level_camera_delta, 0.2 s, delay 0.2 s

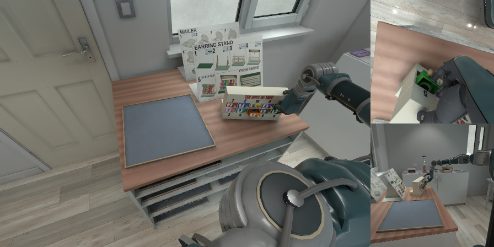R 436 474 558, 4 56 83, -3 83 -56, 41, tips 15 8 124, 15 85 125, 6 43 75, -10 40 66, -21 39 60. Base. Head -50 48. Camera 1429, 0 74 67, 100 0 0

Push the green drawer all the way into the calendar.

R501505502506500499484t504525497i501492500m500500500r499500500l500500500 B500500500
